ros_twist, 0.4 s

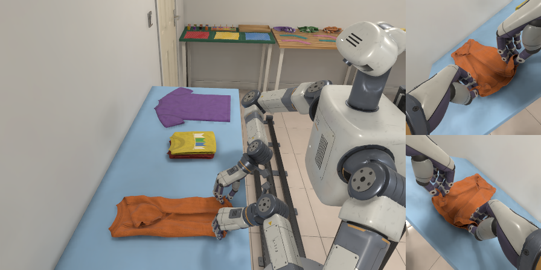R 389 -66 20, 12 16 -98, 94 29 16, 0, tips 16 41 122, 21 57 125, 4 56 124, -13 54 122, -27 55 109. L 389 66 21, 14 -15 -98, -97 17 -16, 0, tips 16 -43 122, 21 -57 125, 4 -56 125, -13 -54 122, -28 -56 109. Base. Camera 424 711 816, 5 -83 -55, -100 -7 1

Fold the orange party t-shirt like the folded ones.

right_twist: {linear: {x: -0.001, y: -0.004, z: 0.056}, angular: {x: -0.05, y: 0.18, z: 0.00}}
right_gripper: {position: 0.000}
right_thumb: {thumb_x: -0.001, thumb_y: 0.003, thumb_z: 0.001}
right_index: {index_x: 0.001, index_y: -0.002, index_z: 0.000}
right_middle: {middle_x: 0.000, middle_y: -0.003, middle_z: 0.002}
right_ring: {ring_x: 0.000, ring_y: -0.002, ring_z: 0.000}
right_little: {little_x: -0.001, little_y: -0.004, little_z: 0.000}
left_twist: {linear: {x: 0.000, y: 0.002, z: 0.055}, angular: {x: 0.03, y: 0.19, z: 0.00}}
left_gripper: {position: 0.000}
left_thumb: {thumb_x: 0.000, thumb_y: -0.003, thumb_z: -0.002}
left_index: {index_x: -0.002, index_y: 0.003, index_z: 0.000}
left_middle: {middle_x: 0.000, middle_y: 0.000, middle_z: 0.000}
left_ring: {ring_x: 0.000, ring_y: 0.002, ring_z: 0.000}
left_little: {little_x: 0.000, little_y: 0.002, little_z: 0.000}
cmd_vel: {linear: {x: 0.000, y: 0.000}, angular: {z: 0.000}}
